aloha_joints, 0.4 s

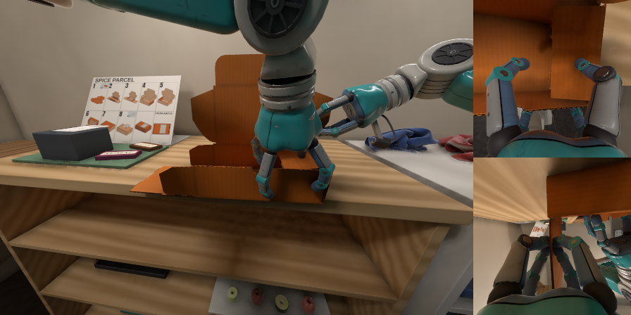R joints 47 42 -21 94 -81 68 95, 534 -125 110, 15 87 -47, -60 46 66, 4, tips 0 -10 121, 7 0 121, 0 8 121, -8 0 121. L joints 103 24 -87 106 -111 70 69, 424 -55 50, 40 -18 -90, 67 -62 42, 90, tips 0 52 123, 52 0 123, 0 -51 123, -50 0 123. Torso joints 331. Base. Camera 171 8 162, 94 8 -33, 9 -100 0
[1.803, 0.416, -1.526, 1.855, -1.931, 1.226, 1.204, 0.71, 0.000, 0.052, 0.123, 0.052, 0.000, 0.123, 0.000, -0.051, 0.123, -0.050, 0.000, 0.123, 0.821, 0.725, -0.373, 1.638, -1.422, 1.195, 1.665, 0.03, 0.000, -0.010, 0.121, 0.007, 0.000, 0.121, 0.000, 0.008, 0.121, -0.008, 0.000, 0.121, 0.331, 0.000, 0.000, 0.000]

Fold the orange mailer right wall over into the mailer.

[1.797, 0.410, -1.529, 1.842, -1.921, 1.219, 1.185, 0.70, 0.000, 0.050, 0.124, 0.052, 0.000, 0.123, 0.000, -0.052, 0.123, -0.051, 0.000, 0.124, 0.823, 0.726, -0.373, 1.638, -1.423, 1.195, 1.668, 0.07, 0.000, -0.013, 0.121, 0.010, 0.000, 0.121, 0.000, 0.011, 0.122, -0.011, 0.000, 0.121, 0.331, 0.000, 0.000, 0.000]
